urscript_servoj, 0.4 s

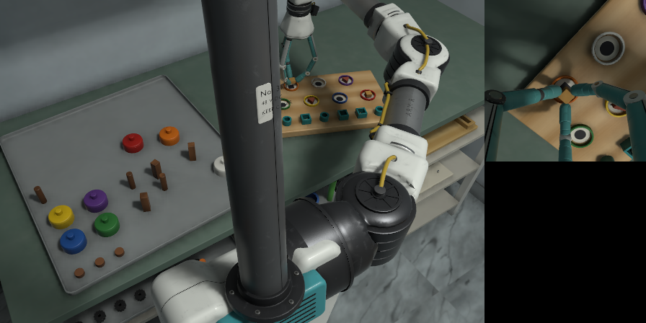R joints 101 58 -83 57 -94 96 5, 662 -491 53, 0 0 -100, -99 12 0, 16, tips 0 -12 200, 12 7 199, -14 8 200. Torso joints 218. Base. Camera -164 134 836, 59 -33 -74, -49 -87 0
servoj([1.7599, 1.0106, -1.4545, 0.9907, -1.6421, 1.6785, 0.0922])
rq_move(232)
set_thumb([0.000, -0.012, 0.200])
set_index([0.012, 0.007, 0.199])
set_middle([-0.014, 0.008, 0.200])
set_torso([0.218])
set_base([0.000, 0.000, 0.0000])

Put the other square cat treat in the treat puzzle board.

servoj([1.7424, 1.0063, -1.4556, 0.9822, -1.6409, 1.6607, 0.0794])
rq_move(254)
set_thumb([0.000, -0.011, 0.200])
set_index([0.011, 0.007, 0.199])
set_middle([-0.012, 0.008, 0.199])
set_base([0.000, 0.000, 0.0001])
